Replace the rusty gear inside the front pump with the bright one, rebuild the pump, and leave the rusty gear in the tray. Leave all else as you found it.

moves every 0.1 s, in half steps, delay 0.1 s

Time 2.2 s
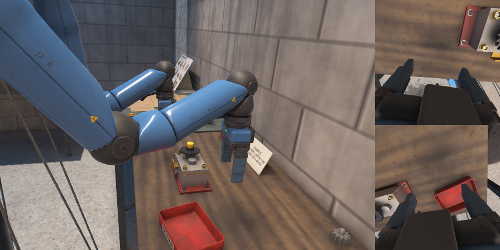C521 R532591397500600500513500401094e468550353 L480600484500600500513500401094e419565438

hold
B500503501
B501512504
B501524507
B502535510
B502544513
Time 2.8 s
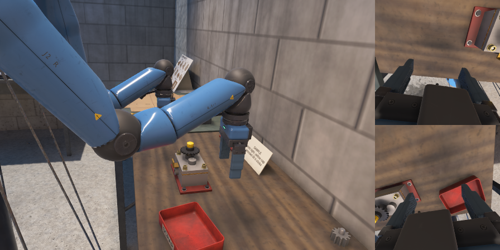C521 R531591405500600501514501401094e467550359 L478599491500600501514501401094e418565443

B503550515
B503552515
B502550515
B502546514
B502540512
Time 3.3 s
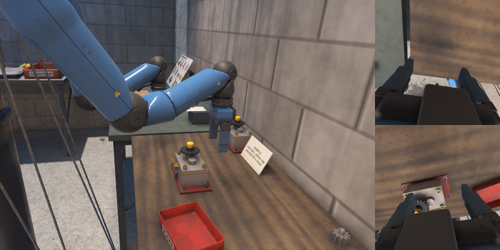C521 R527591442500600500520500402094e466550390 L468600524500600500520500402094e412565470

B502533510
B501522507
B500511503
hold
hold
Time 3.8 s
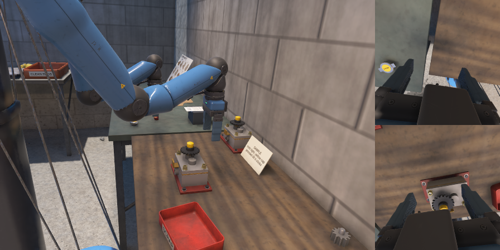C521 R524591459500600499522499403094e464550408 L463600540500600500522500403094e408565486

L500496493
hold
R499500505
hold
hold
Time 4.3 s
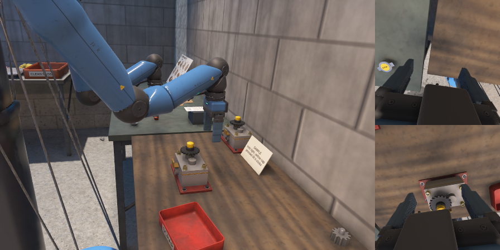C521 R524591457500600500522500402094e464550407 L463600538500600500522500403094e408565486

hold
hold
hold
E489501
E463502
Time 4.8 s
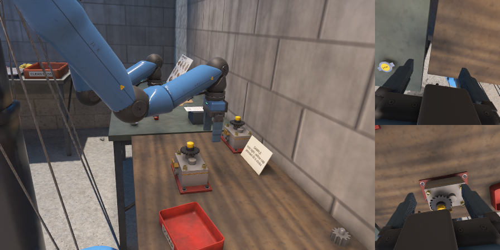C521 R524591457500600500522500402094e464550407 L463599538500600500522500403094e408565486

E430503
E399505
E380506
E377506
E391506
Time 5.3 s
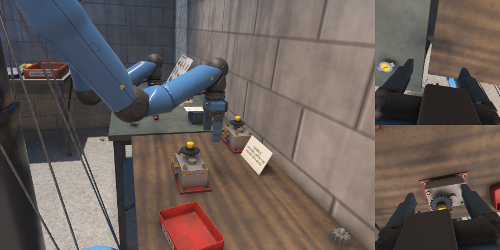C521 R524591457500600500522500402094e464550407 L463600538500600500522500403094e408565486

E420504
hold
hold
hold
hold
